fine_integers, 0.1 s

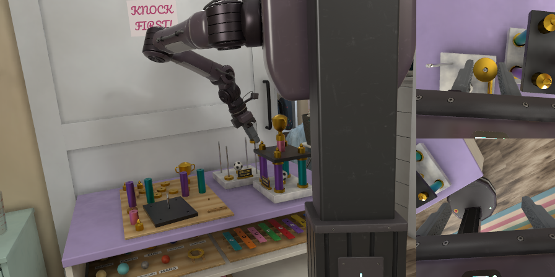R 407 -177 335, 0 0 -100, 0 -100 0, 110. L 536 179 177, 17 -39 -91, -92 -39 0, 37. Base. Camera -740 181 459, 97 14 -21, 12 -99 -9
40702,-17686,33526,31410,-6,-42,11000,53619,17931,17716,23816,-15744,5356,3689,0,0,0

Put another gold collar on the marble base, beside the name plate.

40676,-17667,33541,31417,-7,-44,11000,53614,17906,17101,23820,-15747,5360,2871,-4,1,4
